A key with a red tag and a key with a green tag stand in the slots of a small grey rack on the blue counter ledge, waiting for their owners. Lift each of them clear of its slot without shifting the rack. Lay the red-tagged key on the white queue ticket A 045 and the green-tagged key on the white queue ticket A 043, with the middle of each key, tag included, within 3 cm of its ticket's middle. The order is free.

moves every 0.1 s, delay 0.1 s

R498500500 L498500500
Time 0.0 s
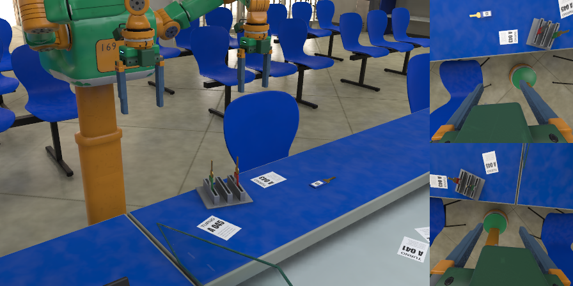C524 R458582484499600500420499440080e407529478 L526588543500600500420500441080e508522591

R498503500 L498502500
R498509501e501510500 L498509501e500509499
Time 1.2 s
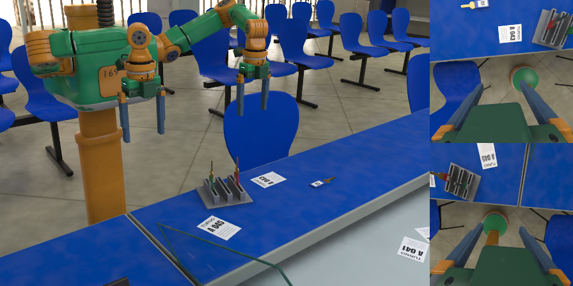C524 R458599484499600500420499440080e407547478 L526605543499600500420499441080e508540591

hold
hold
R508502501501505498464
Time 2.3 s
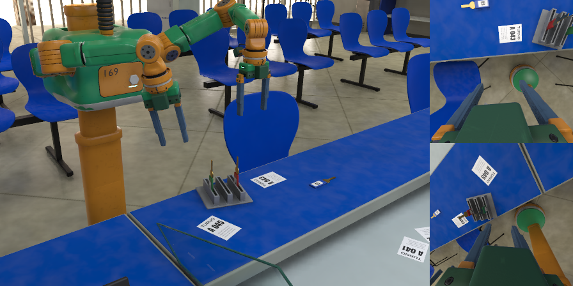C524 R480604486524596515404522517044e414554479 L526605543500600500420500441080e508540591

R537511503519542491500
R535511502520541491500
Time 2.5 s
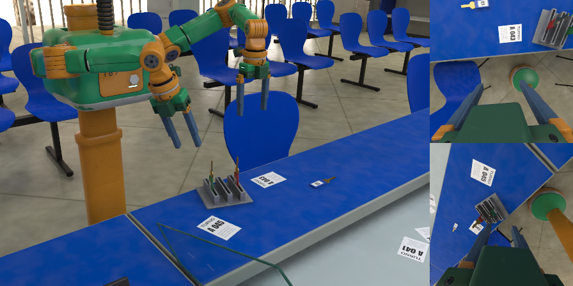C524 R488607487534592519415522548044e416557480 L526605543500600500420500441080e508540591

R532511502521540492500
R527510502519535493500e503510501
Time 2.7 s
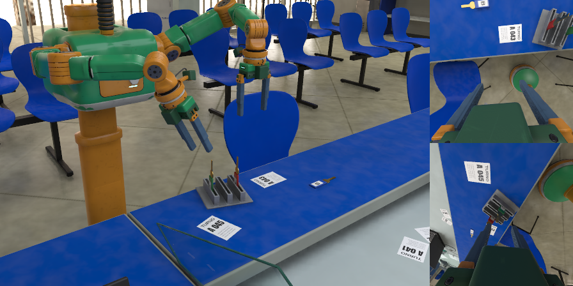C524 R494609487542588520429519568044e417558480 L526605543500600500420500441080e508540591

R522509502516529494500
R518508502512521495500
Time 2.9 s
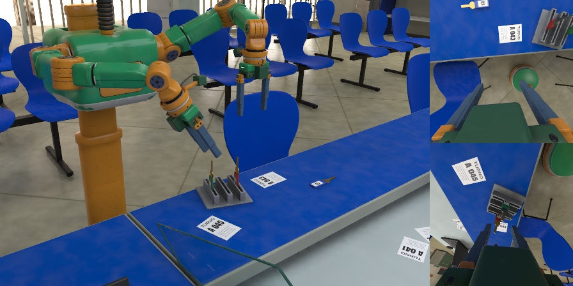C524 R501611488553583520454508588044e418561480 L526605543500600500420500441080e508539591

R514507502508513496500
R508504501504506498500
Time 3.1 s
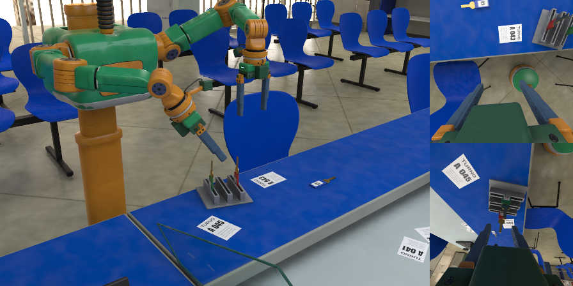C524 R505613488557580519466501594044e419563481 L526605543500600500420500441080e508539591

R502501501501502499500
hold
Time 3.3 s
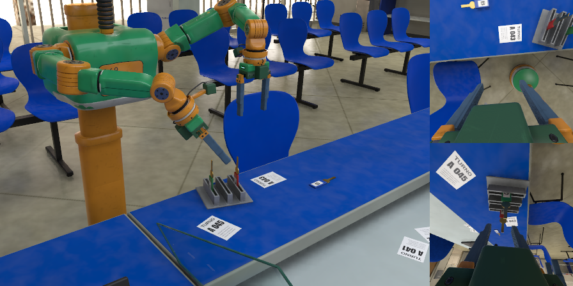C524 R507614488558579519469500595044e420563481 L526605543500600500420499441080e508539591

hold
hold
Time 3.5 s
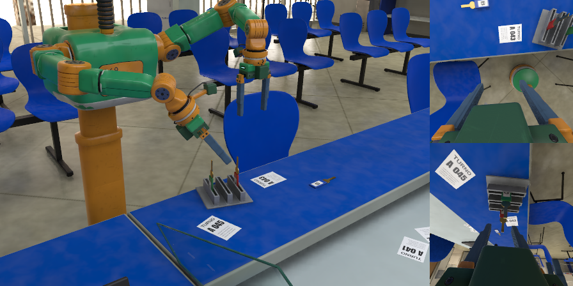C524 R507614488559579519469500595044e420563481 L526605543499600500420499441080e508539591

hold
R497500501
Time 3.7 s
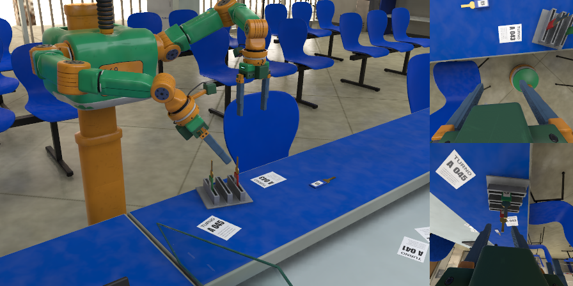C524 R507614488559579519469500595044e420563481 L526605543500600500420499441080e508539591

hold
R497499501
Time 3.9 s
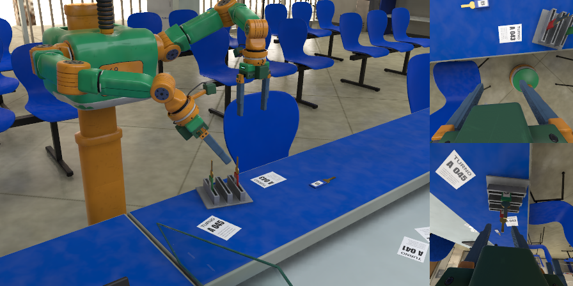C524 R506614488559579519469500595044e420563481 L526605543499600500420499441080e508539591

hold
hold
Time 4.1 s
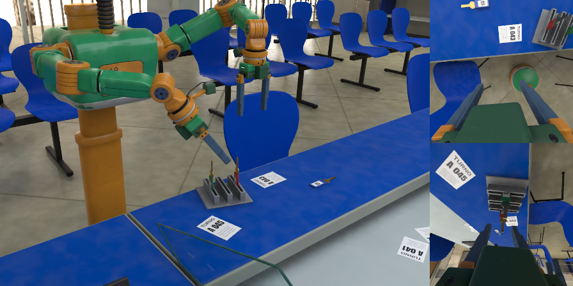C524 R506614488559579519469500595044e419563481 L526605543499600500420499441080e508539591

hold
R504504504
R510510508
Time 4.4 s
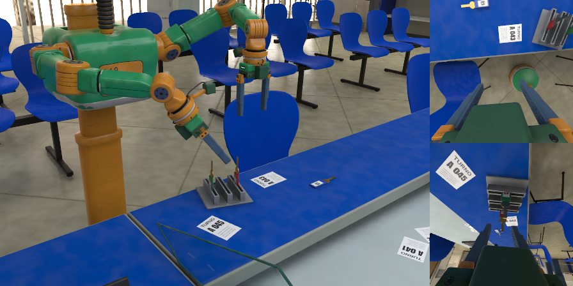C524 R506614488559579519469500595044e420563482 L526605543499600500420499441080e508539591

R513520509
R512526508
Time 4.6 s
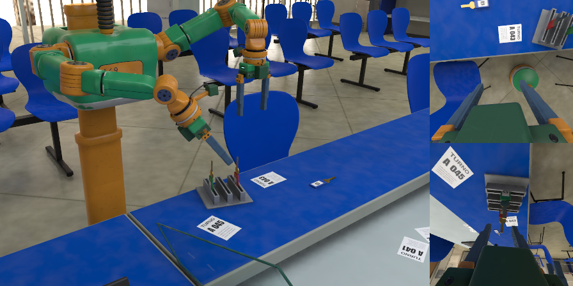C524 R509617490559579519469500595044e424566484 L526605543500600500420500441080e508539591

R508528506
R504527503499500500500
